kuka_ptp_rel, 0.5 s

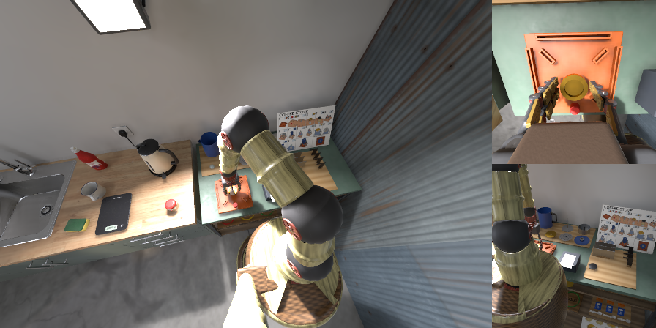R joints -30 23 45 99 0 14 24, 419 228 933, 0 0 -100, 13 -99 0, 68. Torso joints 420. Base. Camera 44 189 1895, 50 -6 -87, -11 -99 0

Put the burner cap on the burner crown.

PTP_REL {A1 1.58, A2 -4.04, A3 -0.88, A4 2.99, A5 0.84, A6 1.77, A7 -3.40}
